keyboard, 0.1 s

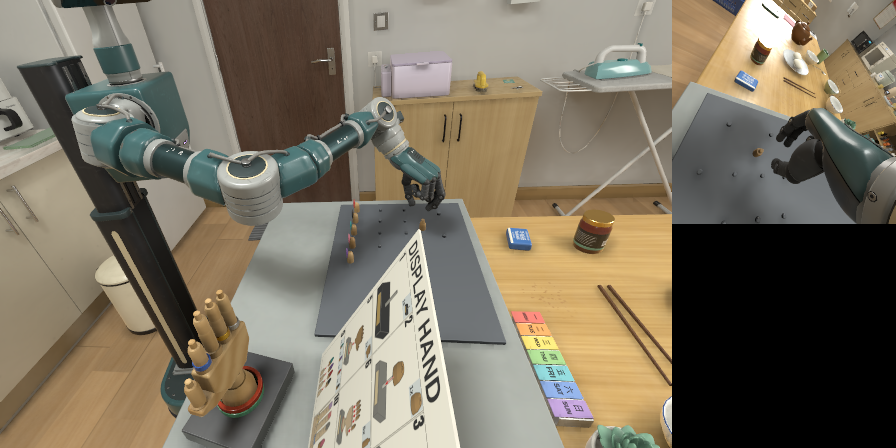R 165 419 695, 0 100 -1, 90 0 -44, 26, tips 15 26 124, 24 68 126, 6 67 125, -10 40 66, -22 39 60. Base. Camera 513, -5 55 83, 100 9 0

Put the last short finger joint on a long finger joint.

> d3 f10 w2 x1
